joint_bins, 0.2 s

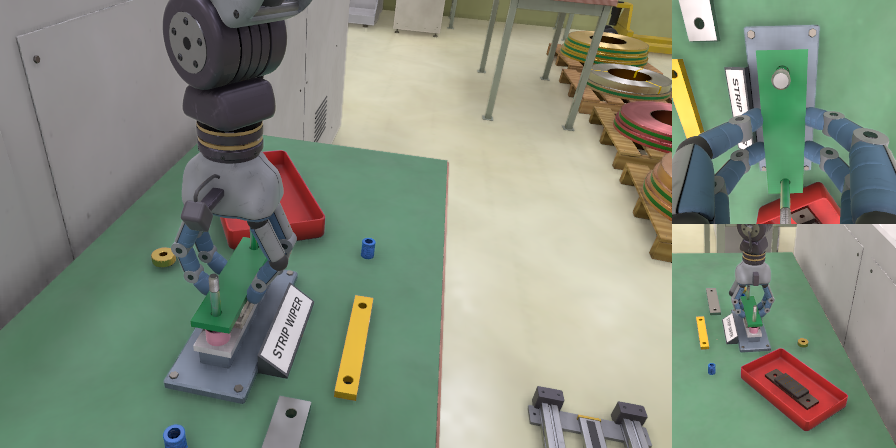R joints 29 28 113 1 38 -29, 746 -239 72, 0 1 -100, 100 -1 0, 33, tips 19 -24 146, 18 25 146, -18 25 146, -18 -24 146. Torso joints 340. Base. Camera 578 185 433, 12 -83 -54, -98 -19 6

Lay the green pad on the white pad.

128 130 129 128 125 128 37 128 128 128 128 128 128 128 128 128 128 128 128 128 128 128 128
